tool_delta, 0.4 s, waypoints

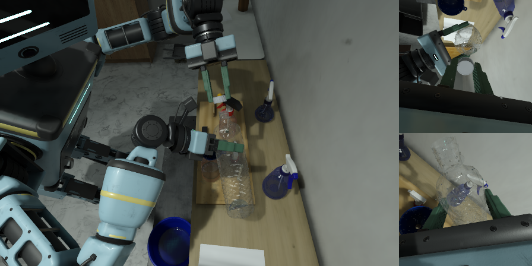R 58 454 285, 89 44 11, 41 -68 -61, 68. L 30 346 357, 16 71 -69, 97 -22 -1, 30. Base. Camera 720, -4 81 58, 100 5 0

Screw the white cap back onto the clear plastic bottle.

R500500500500500500496 L520501513502500500470 B500500500
